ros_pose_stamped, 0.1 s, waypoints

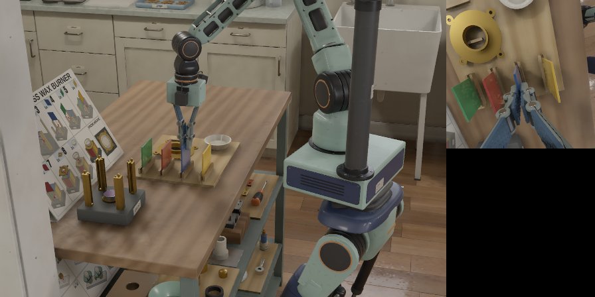R 431 130 105, 4 2 -100, -95 -31 -4, 3. Base. Camera -626 1504 882, 51 -75 -42, -83 -56 -1
pose: {position: {x: 0.4307, y: 0.1304, z: 0.1048}, orientation: {x: -0.810, y: 0.586, z: -0.010, w: 0.018}}
gripper: {position: 0.0029}
base: {forward: 0.0000, left: 0.0000, turn_left: 0.000}

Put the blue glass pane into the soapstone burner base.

pose: {position: {x: 0.4304, y: 0.1303, z: 0.1288}, orientation: {x: -0.811, y: 0.584, z: -0.011, w: 0.014}}
gripper: {position: 0.0005}
base: {forward: 0.0001, left: -0.0005, turn_left: 0.000}
